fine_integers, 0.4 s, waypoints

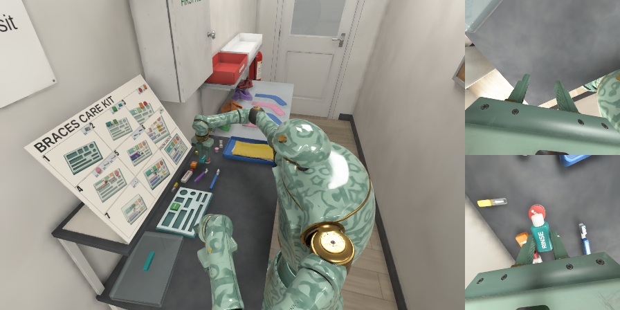R 473 -499 64, 0 0 -100, -89 45 0, 31. L 409 170 124, -2 -2 -100, -88 -47 2, 50. Base. Camera 400 583 887, -6 -80 -60, -100 7 0
47313,-49903,6397,16412,-26733,40,3143,40892,16956,12362,26736,-16058,-94,5013,0,0,0

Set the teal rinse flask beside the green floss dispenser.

48356,-42288,6188,17156,-26229,-75,2877,40886,16948,12369,26735,-16056,-84,5013,2,6,0
